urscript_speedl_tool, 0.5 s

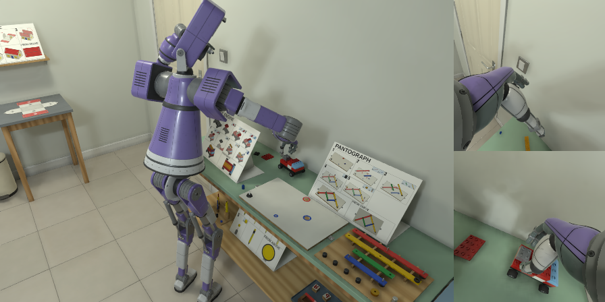R 328 896 1591, -9 99 12, 85 2 52, 46, tips 15 16 124, 23 77 125, 7 78 125, -10 41 66. L -88 399 1924, 76 65 -2, 3 -6 -100, 96, tips 15 12 123, 21 -106 124, 4 -106 125, -13 -107 122. Base. Camera 981, 0 48 87, 100 1 0

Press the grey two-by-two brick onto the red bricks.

speedl(in_tool([-0.002, 0.009, 0.045, -0.02, -0.06, -0.01]), a=5) # right
rq_move(159) # right
set_thumb([0.000, 0.011, 0.000]) # right
set_index([0.000, -0.010, 0.000]) # right
set_middle([0.000, -0.010, 0.000]) # right
set_ring([0.000, 0.000, 0.000]) # right
speedl(in_tool([0.000, 0.000, 0.000, 0.00, 0.00, 0.00]), a=5) # left
rq_move(0) # left
set_thumb([0.000, 0.000, 0.000]) # left
set_index([0.000, 0.000, 0.000]) # left
set_middle([0.000, 0.000, 0.000]) # left
set_ring([0.000, 0.000, 0.000]) # left
set_base([0.000, 0.000, 0.000])
